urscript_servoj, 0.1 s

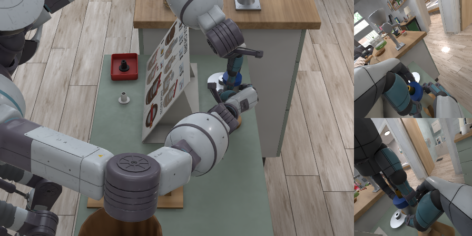R joints -46 142 64 100 127 -1 37, 800 81 897, -17 86 -49, 98 20 2, 41, tips 24 26 153, 30 87 154, 6 87 153. L joints 151 21 -115 92 88 -102 136, 799 87 956, 0 -1 -100, -30 -95 1, 55, tips 22 -16 153, 30 -93 155, 6 -91 154. Torso joints 291. Base. Camera 535 -1176 2013, 5 72 -70, 100 -7 0
servoj([-0.7966, 2.4761, 1.1194, 1.7509, 2.2198, -0.0232, 0.6412]) # right
rq_move(167) # right
set_thumb([0.024, 0.026, 0.153]) # right
set_index([0.030, 0.087, 0.154]) # right
set_middle([0.006, 0.087, 0.153]) # right
servoj([2.6296, 0.3623, -2.0069, 1.6000, 1.5428, -1.7750, 2.3742]) # left
rq_move(137) # left
set_thumb([0.022, -0.016, 0.153]) # left
set_index([0.030, -0.093, 0.155]) # left
set_middle([0.006, -0.091, 0.154]) # left
set_torso([0.291])
set_base([0.000, 0.000, 0.0000])

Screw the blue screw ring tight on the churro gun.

servoj([-0.8030, 2.4807, 1.1167, 1.7444, 2.2222, -0.0321, 0.6431]) # right
rq_move(198) # right
set_thumb([0.027, 0.076, 0.133]) # right
set_index([0.029, 0.054, 0.142]) # right
set_middle([0.007, 0.070, 0.148]) # right
servoj([2.6544, 0.4436, -2.0086, 1.7267, 1.3949, -1.6100, 2.0930]) # left
rq_move(176) # left
set_thumb([0.024, -0.045, 0.148]) # left
set_index([0.030, -0.073, 0.151]) # left
set_middle([0.006, -0.083, 0.152]) # left
set_base([0.000, 0.000, -0.0002])
